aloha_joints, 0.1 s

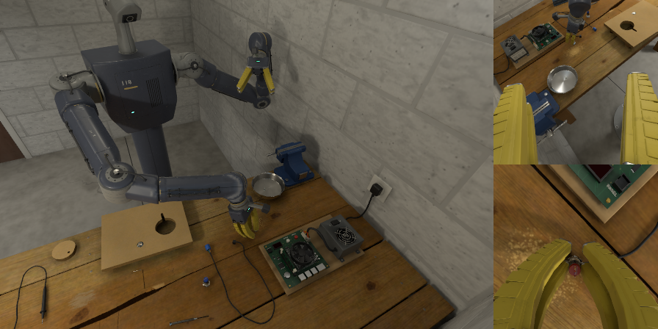R joints 75 4 -91 70 -139 80 19, 706 96 20, 30 16 -94, 47 -88 0, 12. L joints 18 54 45 141 -118 129 -41, 351 380 370, 60 -56 -58, -71 -70 -5, 110. Camera 1117 -295 871, -57 48 -67, 62 79 4
[0.310, 0.942, 0.794, 2.463, -2.060, 2.257, -0.719, 1.00, 1.313, 0.078, -1.592, 1.217, -2.429, 1.396, 0.334, 0.11]

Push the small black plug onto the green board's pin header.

[0.310, 0.942, 0.794, 2.463, -2.060, 2.257, -0.720, 1.00, 1.312, 0.072, -1.594, 1.214, -2.446, 1.408, 0.377, 0.00]
